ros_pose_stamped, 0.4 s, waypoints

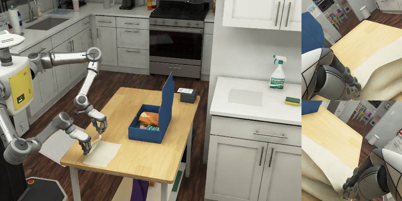R 560 -136 71, 10 -2 -99, 99 -11 10, 0, tips 17 40 136, 25 52 135, 7 53 136, -11 51 132. L 580 62 84, 11 -1 -99, -99 11 -11, 0, tips 17 -43 135, 25 -51 135, 6 -53 136, -11 -51 132. Base. Camera 1273 -1701 1245, -18 87 -45, 98 21 0
right_pose: {position: {x: 0.5604, y: -0.1361, z: 0.0708}, orientation: {x: 0.746, y: 0.664, z: 0.033, w: 0.040}}
right_gripper: {position: 0.0000}
right_thumb: {thumb_x: 0.0167, thumb_y: 0.0405, thumb_z: 0.1363}
right_index: {index_x: 0.0249, index_y: 0.0515, index_z: 0.1347}
right_middle: {middle_x: 0.0066, middle_y: 0.0532, middle_z: 0.1360}
right_ring: {ring_x: -0.0109, ring_y: 0.0512, ring_z: 0.1317}
left_pose: {position: {x: 0.5800, y: 0.0620, z: 0.0839}, orientation: {x: -0.664, y: 0.745, z: -0.041, w: 0.037}}
left_gripper: {position: 0.0000}
left_thumb: {thumb_x: 0.0172, thumb_y: -0.0428, thumb_z: 0.1347}
left_index: {index_x: 0.0253, index_y: -0.0506, index_z: 0.1345}
left_middle: {middle_x: 0.0062, middle_y: -0.0528, middle_z: 0.1361}
left_ring: {ring_x: -0.0111, ring_y: -0.0511, ring_z: 0.1315}
base: {forward: 0.0000, left: 0.0000, turn_left: 0.000}

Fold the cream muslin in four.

right_pose: {position: {x: 0.5922, y: -0.1394, z: 0.0672}, orientation: {x: 0.744, y: 0.662, z: 0.060, w: 0.069}}
right_gripper: {position: 0.0004}
right_thumb: {thumb_x: 0.0186, thumb_y: 0.0570, thumb_z: 0.1309}
right_index: {index_x: 0.0232, index_y: 0.0458, index_z: 0.1323}
right_middle: {middle_x: 0.0066, middle_y: 0.0494, middle_z: 0.1336}
left_pose: {position: {x: 0.6171, y: 0.0580, z: 0.0793}, orientation: {x: -0.663, y: 0.743, z: -0.069, w: 0.063}}
left_thumb: {thumb_x: 0.0182, thumb_y: -0.0548, thumb_z: 0.1307}
left_index: {index_x: 0.0235, index_y: -0.0455, index_z: 0.1325}
left_middle: {middle_x: 0.0060, middle_y: -0.0488, middle_z: 0.1341}
left_ring: {ring_x: -0.0111, ring_y: -0.0510, ring_z: 0.1315}
base: {forward: 0.0000, left: -0.0002, turn_left: 0.000}
